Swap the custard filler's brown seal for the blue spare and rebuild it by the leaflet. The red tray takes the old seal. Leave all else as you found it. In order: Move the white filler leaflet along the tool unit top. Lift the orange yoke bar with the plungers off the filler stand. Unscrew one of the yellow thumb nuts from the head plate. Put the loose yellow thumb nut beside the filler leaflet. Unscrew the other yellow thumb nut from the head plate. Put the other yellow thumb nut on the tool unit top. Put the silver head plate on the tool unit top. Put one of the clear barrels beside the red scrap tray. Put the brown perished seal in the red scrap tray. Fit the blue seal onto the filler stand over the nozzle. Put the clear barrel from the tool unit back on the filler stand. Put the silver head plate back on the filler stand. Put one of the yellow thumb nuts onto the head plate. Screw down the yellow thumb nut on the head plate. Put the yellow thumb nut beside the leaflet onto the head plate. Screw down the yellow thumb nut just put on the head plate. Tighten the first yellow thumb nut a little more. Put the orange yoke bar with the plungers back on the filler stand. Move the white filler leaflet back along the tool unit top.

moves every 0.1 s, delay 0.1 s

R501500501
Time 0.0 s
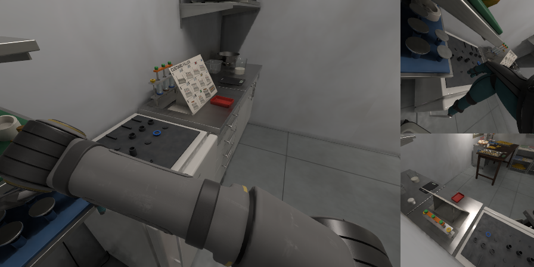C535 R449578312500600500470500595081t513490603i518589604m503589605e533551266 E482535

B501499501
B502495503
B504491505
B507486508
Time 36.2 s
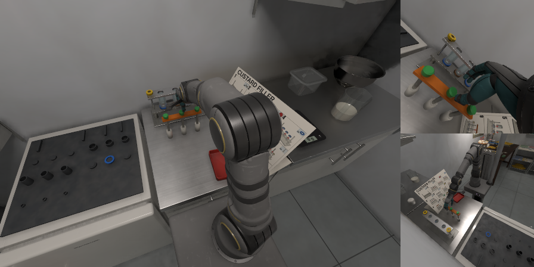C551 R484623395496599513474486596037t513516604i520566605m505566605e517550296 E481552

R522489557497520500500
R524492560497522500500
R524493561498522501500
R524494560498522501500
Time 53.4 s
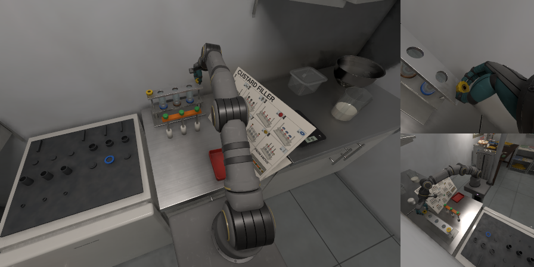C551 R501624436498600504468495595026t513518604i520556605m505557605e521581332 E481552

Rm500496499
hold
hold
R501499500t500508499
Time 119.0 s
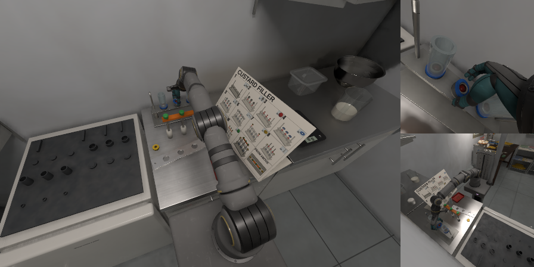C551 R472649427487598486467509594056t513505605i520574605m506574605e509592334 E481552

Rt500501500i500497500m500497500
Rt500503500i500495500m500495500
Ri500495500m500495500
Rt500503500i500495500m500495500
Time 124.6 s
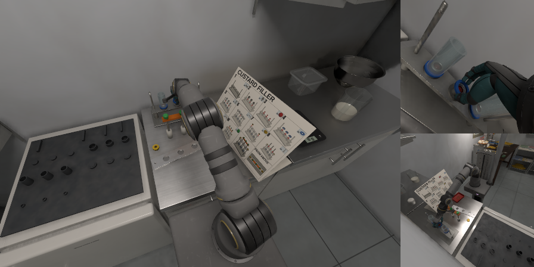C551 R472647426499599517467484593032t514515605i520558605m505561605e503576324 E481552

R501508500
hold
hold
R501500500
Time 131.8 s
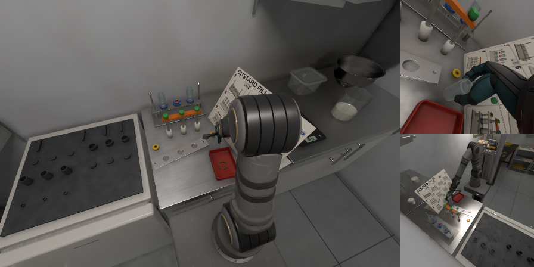C551 R523656372500600500502500600036t513513605i520561605m505563605e525549296 E481552

Rt500505500i500496500m500495500
Rt500500499i500495500m500499500
Rt500503499i500499500m500498499
Rt500507499i499498500m500497499
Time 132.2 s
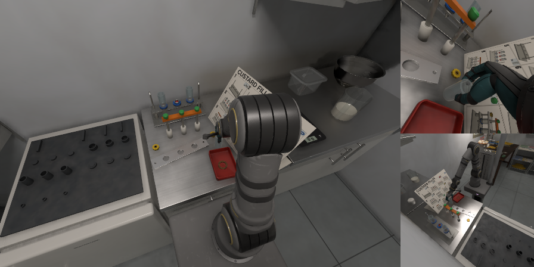C551 R523656372500600500502500600032t513514604i520558605m505560606e525549296 E481552

R501499500t501511498i499498499m500496498
R501496500t501510499m500496499
R500492500i500496499m500495499
R500490501
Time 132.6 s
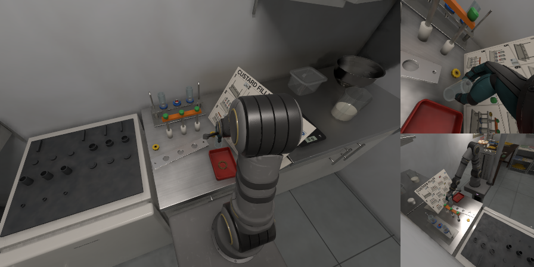C551 R523655372500600500502500600031t513516604i520559605m505560605e525548294 E481552

R500491501t500508499
hold
R500497501
hold
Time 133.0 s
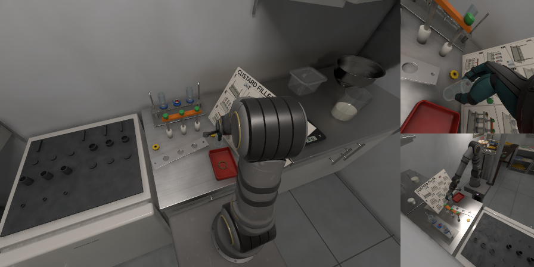C551 R523653372500600500502500600030t513516604i520558605m505559606e525548293 E481552

hold
hold
R501489500
R501476500500499500500
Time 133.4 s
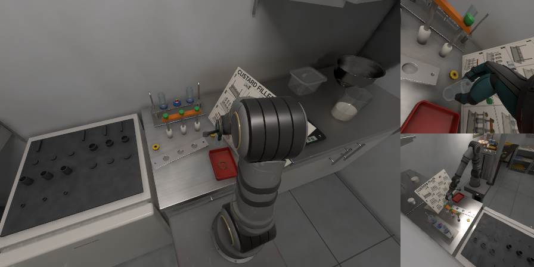C551 R523651372500600500502500600030t513516604i520558605m505559606e525548292 E481552

R500459500
R500448501500498500500
R500440502
R498437504500498500500
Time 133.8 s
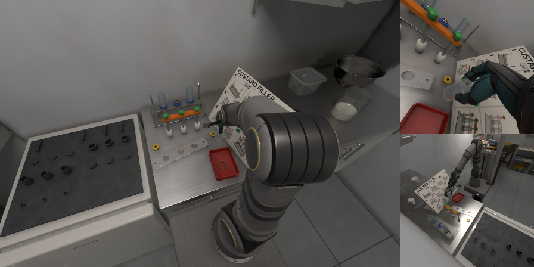C551 R523634372500600500500500600030t513516604i520558605m505559606e530546280 E481552

R490439510500496500500
R481445519499494500500
R470459530499492500500
R462473539500491500500
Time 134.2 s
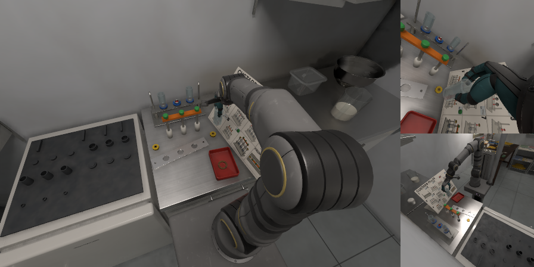C551 R519616376500600500496500600030t513516604i520558605m505559606e532545276 E481552

R456486544500490500500
R454492546501490500500
R454495547501490500500
R454496547501491500500
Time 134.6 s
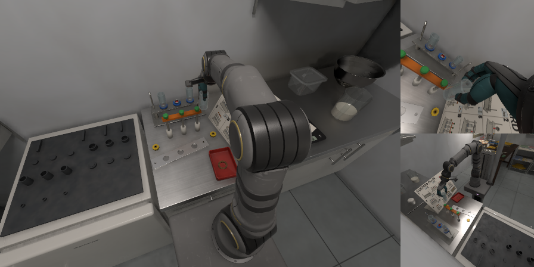C551 R501610394501600500482500598030t513516604i520558605m505559606e521548293 E481552

R454497547501491500500
R455497546501491500500
R455499547502492500500
R457504546502493500500
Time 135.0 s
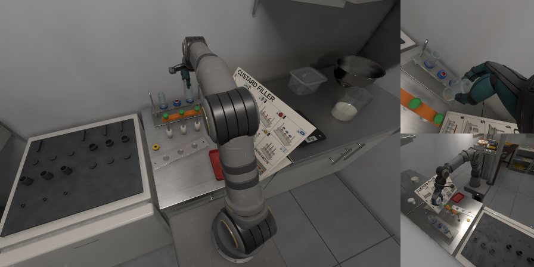C551 R485608411502600500471500596030t513516604i520558605m505559606e512558311 E481552

R461518542501495500500
R469532536501496501500
R481545526501499501500
R491550516501501501500
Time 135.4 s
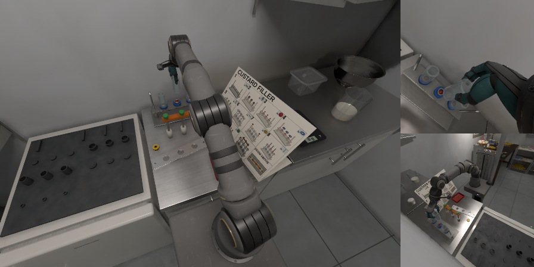C551 R473618424502600500465500594030t513516604i520558605m505559606e507576325 E481552

R497545508
R499534504
R500519502
R501508501
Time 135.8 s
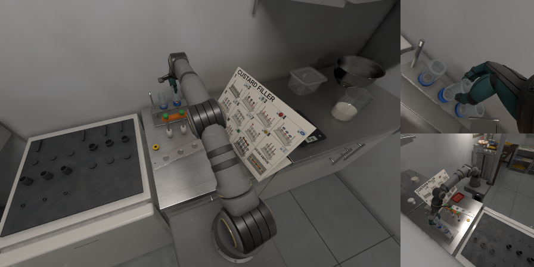C551 R471631426502600501466500594030t513516604i520558605m505559606e506579327 E481552

hold
hold
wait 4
R501499499
hold
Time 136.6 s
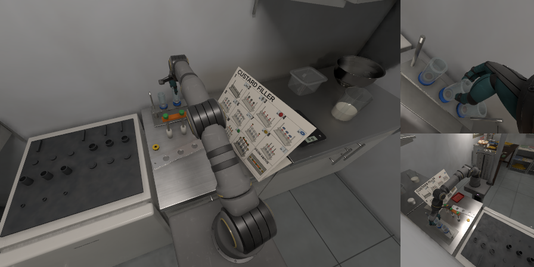C551 R472632426501600501467499594030t513516604i520558605m505559606e506580327 E481552

hold
hold
R501500500501501499500
R501500501t499509499m500495498
R500502501
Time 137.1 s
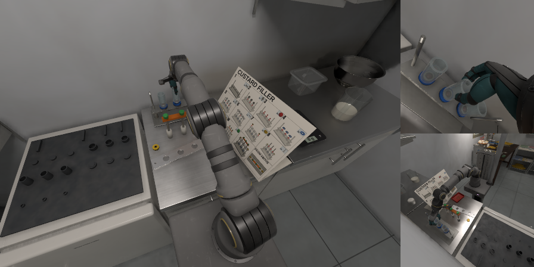C551 R472632426502600501467499594030t513516604i520558605m505559606e505579327 E481552

R500505500
R500508500
R501508500
R501505500
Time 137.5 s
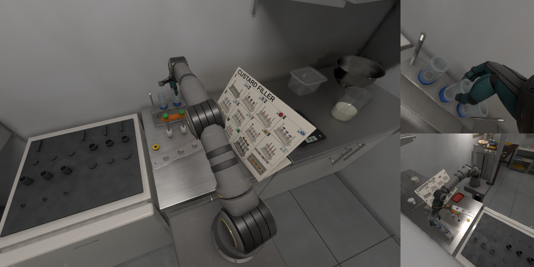C551 R472634427502600502467499594030t512516605i520558605m506559605e505580327 E481552

hold
hold
hold
R500500500
R500501500
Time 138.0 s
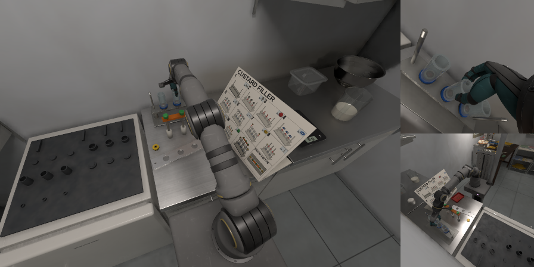C551 R472635427502600502467499595030t512516605i520558605m506559605e505580327 E481552

R500501500499500500500
hold
hold
hold
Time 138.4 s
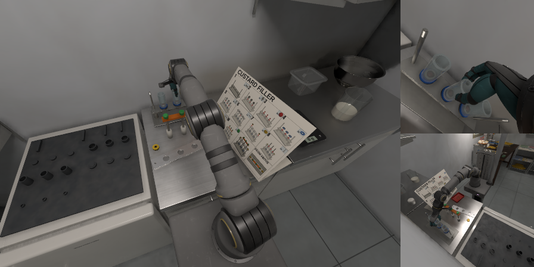C551 R471636426502600501467500595030t512516605i520558605m506559605e505580328 E481552

R501500500500500501500
R501501500t501507499i499498499m500496499
Rt500502500i500499500m500499500
Rt500499500i500501500m500501500
Rt500499500i500501500m500501500
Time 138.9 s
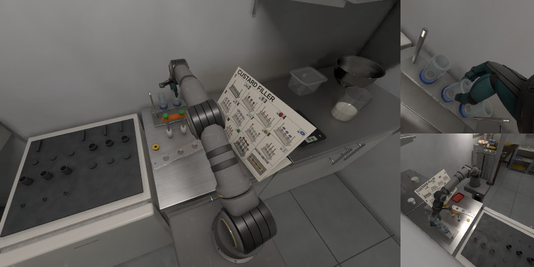C551 R471636427502600501467499595032t512515605i520558605m506560606e505580328 E481552

Rt500498500i500502500m500502500
Rt500498500i500503500m500503500
Rt500495500i500507500m500506500
Rt500492500i500511500m500510500
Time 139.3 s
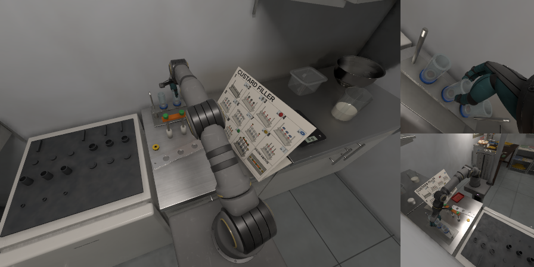C551 R472636427502600501467500595038t512512605i520562605m506564606e505580328 E481552

Rt500494500
hold
hold
hold
hold
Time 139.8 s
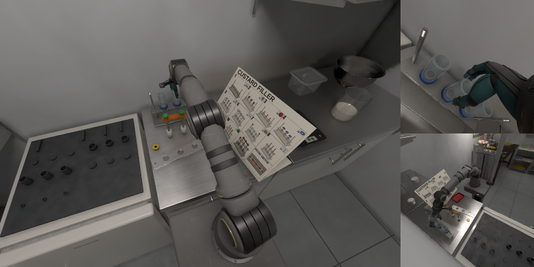C551 R472636427502600501467500595052t512506605i520571605m506572606e505580328 E481552

hold
R501489500t500501500
R501478499t500497500i500504500m500503500
R502465493500499500500t500492500i500509500m500509500
R503461483t500490500i500511500m500510500
R504468466499498501500
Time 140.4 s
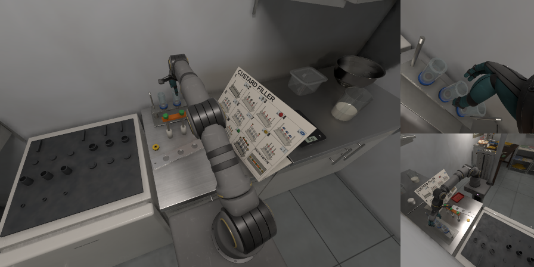C551 R472630426502600501467499594058t512504605i520575605m506575606e506578327 E481552

R507480451499497501500
R508490441499496500500
R509494438499496500500
R508495439499496500500
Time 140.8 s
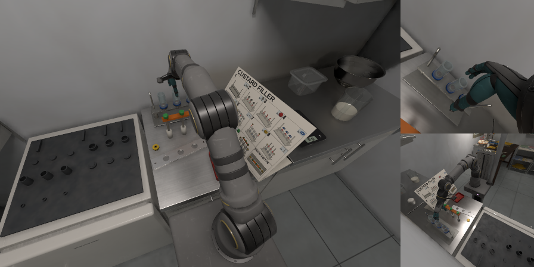C551 R474621408501600501463499593073t512496605i520583605m506582606e510558308 E481552

R509495439499496500500
R509496439499496500500
R509496439499496500500
R508500440498496500500
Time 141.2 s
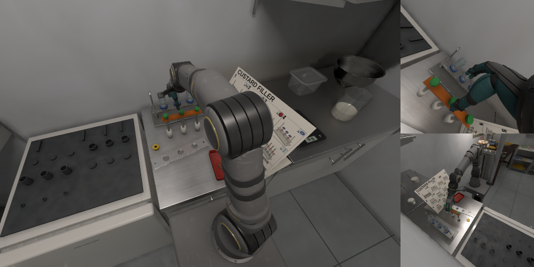C551 R476619388500600501459499591073t512496605i520583605m506582606e517550295 E481552

R508506442498497500500
R507521450498497500500
R505536461
R503549476
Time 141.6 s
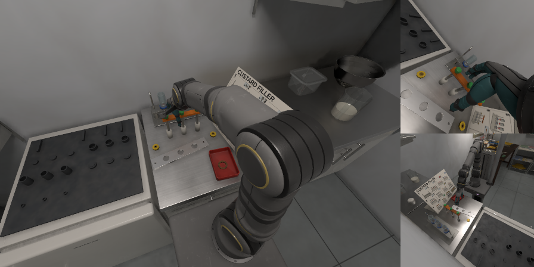C551 R479623365500600500455499589073t512496605i520583605m506582606e527546279 E481552

R502555489499499500500
R501558497
R501559500
R501557500
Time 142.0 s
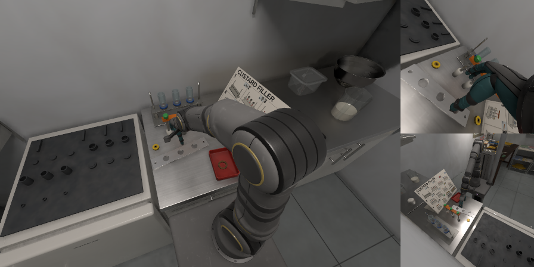C551 R479640361500600500454500589073t512496605i520583605m506582606e523546284 E481552

R501552500
R500542500
R500531500
R500517500
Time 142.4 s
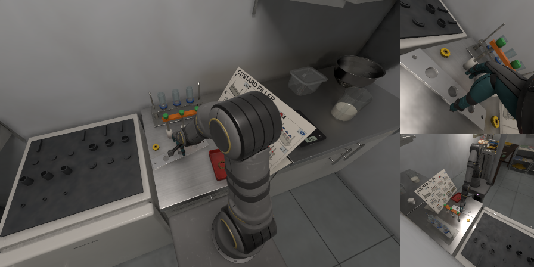C551 R479661360500600499454501589073t512496605i520583605m506582606e516551300 E481552

R501507500
hold
hold
hold
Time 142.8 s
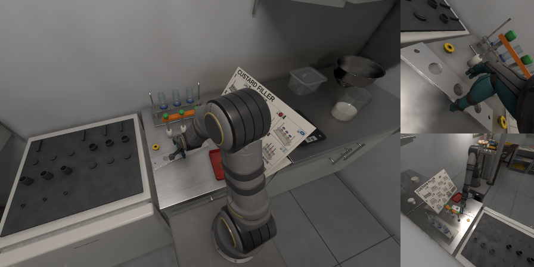C551 R479664360500600499454500589073t512496605i520583605m506582606e516552301 E481552

R500506501
R500512501501500499500
R500515502
R500514501
hold
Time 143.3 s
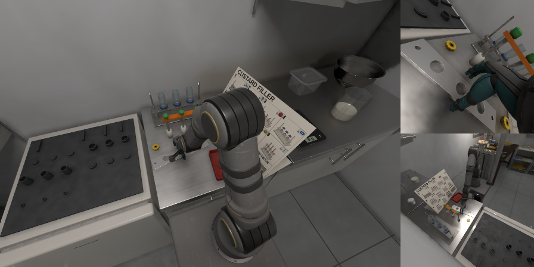C551 R479668361501600500454500589073t512496605i520583605m506582606e514554305 E481552

R501504500
Rm500501500
Rt501501500i500497500m500498500
Rt501504500i500495500m500495500
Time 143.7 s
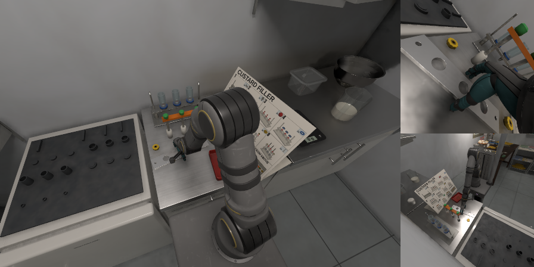C551 R479670361500600501454499589073t512497605i520582605m506582605e513555305 E481552

Ri500495500
Rt500503500i500495500
Rt500503500i500495500m500495500
Rt500503500i500495500m500495500
Rt500503500i500495500m500495500
Rt500503500i500495500m500495500
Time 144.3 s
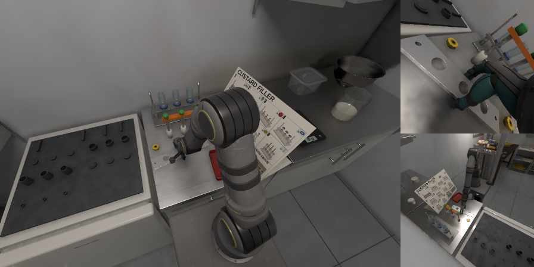C551 R479670361500600501454500589061t513501605i520573605m506577605e513555305 E481552

Rt500504500i500495500m500495500
Ri500495500m500495500
Rt500504500i499500500m500495500
Rt500504500m500495500
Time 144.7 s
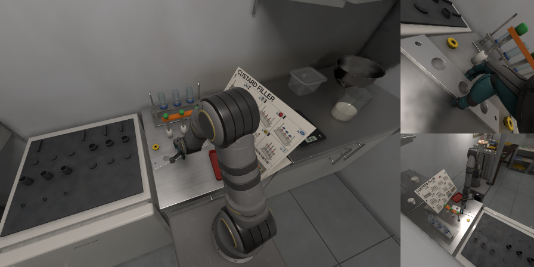C551 R479670361500600501454500589054t513504605i520570605m506572605e513555305 E481552

Rt500504500m500495500
Rt500504500m499500500
Rt500504500i500497500m500498500
Rt501514499i500492500m499493499
Rt501523497i499488499m500488498
Rt501525497i499487499m500488498
Rt501526496i499486498m500486497
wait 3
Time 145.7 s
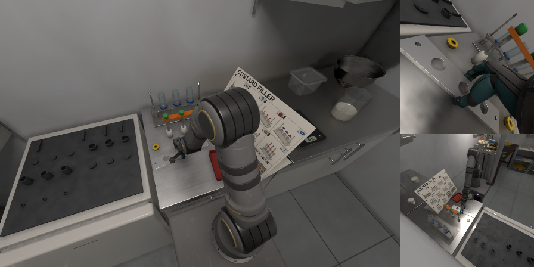C551 R479670361500600501454500589048t513507605i520568605m506568605e514555305 E481552

hold
R500497500
R500493500
R500490501
R501490501
R501493501
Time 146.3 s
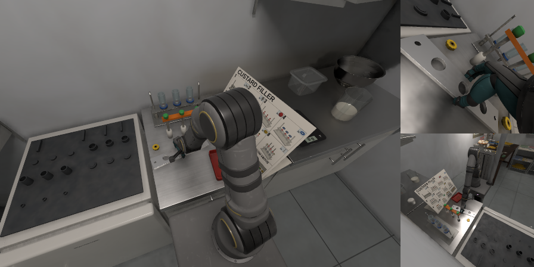C551 R479667361501600500454500589048t513507605i520568605m506568605e514554303 E481552

R501495501
hold
R500498500
hold
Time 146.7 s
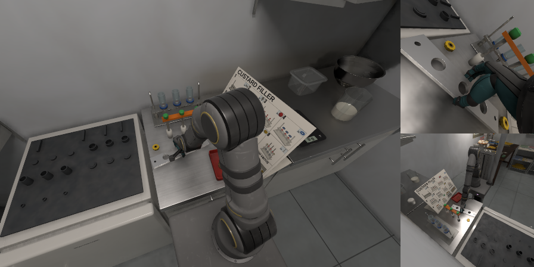C551 R479666361501600500454500589048t513507605i520568605m506568605e515553303 E481552

hold
R501488500500499500500
R501476500
R501461501500498500500
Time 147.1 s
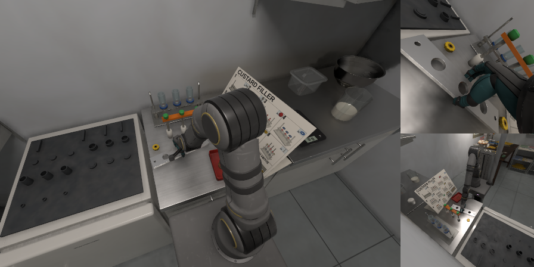C551 R479663361501600500453500589048t512507605i520568605m506568605e516552300 E481552

R500451501500497500500
R500443501500497500500
R500439501500497500500
R500438505500497500500
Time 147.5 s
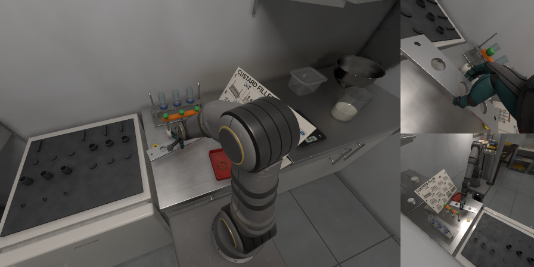C551 R479644361501600501450500587048t512507605i520568605m506568605e523547286 E481552

R500440512500496500500
R498447525
R496456538
R494470550
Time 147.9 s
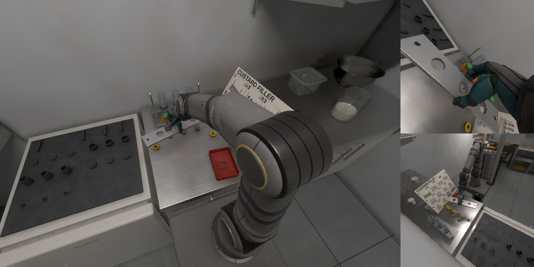C551 R478624369501600501447500585048t512507605i520568605m506568605e525546283 E481552

R494482557500501500500
R494491560500502500500t503526495m499487497
R493494561501504500500
R493495561501506500500
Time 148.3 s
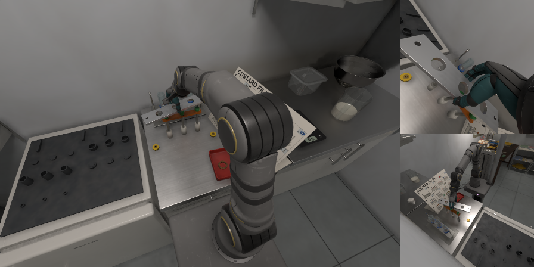C551 R476620389501600500449501586048t513507605i520568605m506568605e519551298 E481552

R493495562501508500500
R493495562501510500500
R493495561501512500500
R493499557502512500500t500526496
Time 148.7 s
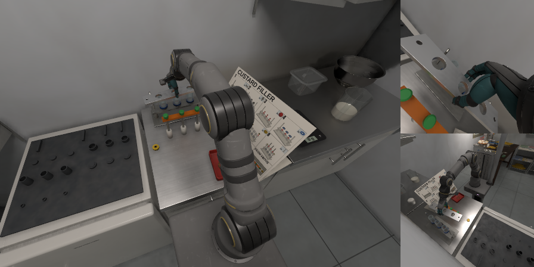C551 R474618412502600499460501591048t514507604i520568605m505568605e512562316 E481552

R494504551502511500500
R496512535502507500500
R498516519501504500500
R500512507
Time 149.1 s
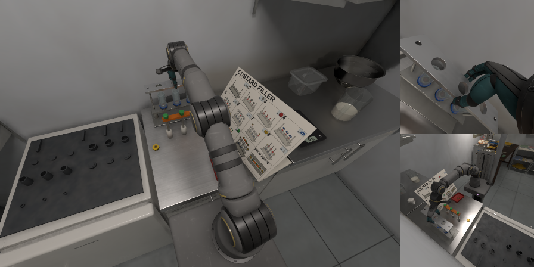C551 R472622426502600500469501595048t513507605i520568605m505568605e507578327 E481552

hold
R500500500
hold
hold
R500499500
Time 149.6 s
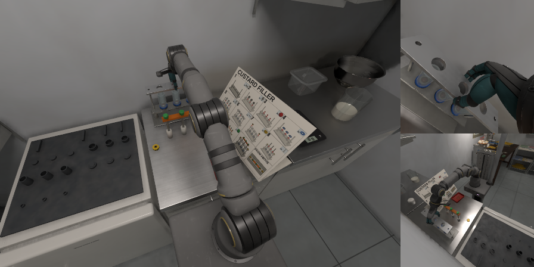C551 R472624426502600501469500595048t513507605i520568605m505568605e507579328 E481552

R500499501500499500500
hold
hold
hold
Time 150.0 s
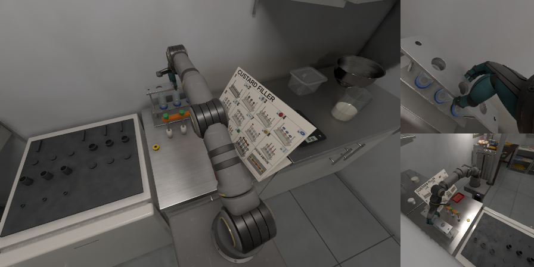C551 R472624427502600501469500595048t513507605i520568605m505568605e507580328 E481552

hold
R501499500501499500500
R501502500
R501504500
R501503499
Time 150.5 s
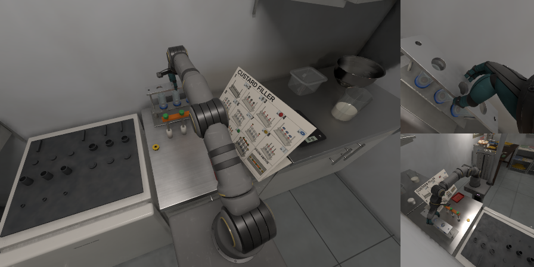C551 R472625427502600501468499595048t513507605i520568605m505568605e507579328 E481552

R501501499
hold
hold
R501499500499501501500
